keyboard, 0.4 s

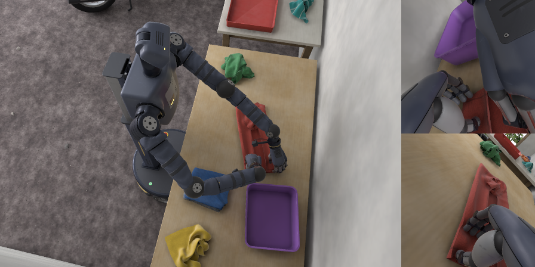R 215 1583 602, 0 100 3, -1 -3 100, 36, tips 15 21 125, 21 72 125, 4 72 125, -13 73 122, -28 75 109. L 344 1584 600, 1 100 -3, -35 4 94, 36, tips 15 -21 124, 21 -72 125, 4 -72 125, -12 -72 122, -27 -75 109. Base. Camera 2382, -2 89 45, 100 2 0

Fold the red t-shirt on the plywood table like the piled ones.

R> w1 x15 thumb 0 9 -1 index 0 -7 0 middle 0 -8 0 ring 0 -7 0 little 0 -8 0 L> f1 w2 x12 thumb -1 -5 0 index 0 7 0 middle 0 6 0 ring 0 8 0 little 0 7 0
